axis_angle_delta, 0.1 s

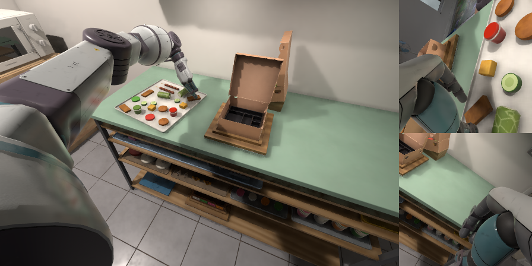R 522 -250 292, 1 0 -100, 93 38 1, 22, tips 21 36 153, 30 80 154, 6 79 154. L 782 649 44, 37 -20 -91, 46 89 -1, 26, tips 21 -26 153, 22 -90 155, 9 -54 93. Base. Head 44 44. Camera 216 57 539, 52 50 -69, 69 -72 0

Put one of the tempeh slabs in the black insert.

right position: 0.0 0.0 0.0; thumb: 0.0 0.0 0.0; middle: 0.0 0.0 0.0
left position: -0.1 0.0 -0.6; rotation: 0.07 0.02 -1.00 0.5; thumb: 0.0 0.0 0.0; index: 0.0 0.1 0.0; middle: 0.0 0.1 -0.1
head: 0.0 -0.1
